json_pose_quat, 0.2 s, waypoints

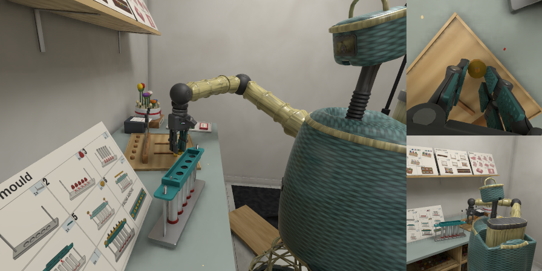R 642 -52 88, 1 1 -100, 52 85 1, 29. Base. Camera 282 745 474, 28 -89 -35, -94 -33 8
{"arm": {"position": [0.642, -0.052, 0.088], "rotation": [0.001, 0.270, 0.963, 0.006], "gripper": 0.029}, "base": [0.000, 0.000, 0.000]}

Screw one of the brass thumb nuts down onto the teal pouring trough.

{"arm": {"position": [0.634, -0.045, 0.132], "rotation": [0.002, 0.224, 0.975, 0.004], "gripper": 0.021}}
